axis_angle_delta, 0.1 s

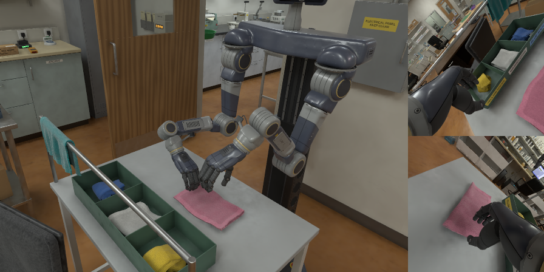R 398 -132 45, 0 9 -100, 2 100 9, 41, tips 15 19 125, 21 75 126, 4 75 126, -13 76 122, -27 77 109. L 517 115 244, 8 -4 -100, -90 42 -9, 43, tips 15 -18 124, 21 -76 125, 4 -76 125, -12 -76 122, -27 -78 109. Base. Camera 1069 623 794, -62 -63 -46, -73 68 4

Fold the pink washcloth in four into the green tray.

right position: -0.1 0.1 -1.8; rotation: 0.08 -0.98 -0.17 0.1; gripper: 4.1; thumb: 0.0 0.0 0.0; index: 0.0 0.0 0.0; middle: 0.0 0.0 0.0; ring: 0.0 0.0 0.0; little: 0.0 0.0 0.0
left position: 0.0 0.0 0.0; gripper: 4.3; thumb: 0.0 0.0 0.0; index: 0.0 0.0 0.0; ring: 0.0 0.0 0.0; little: 0.0 0.0 0.0
base: 0.0 0.0 0.0
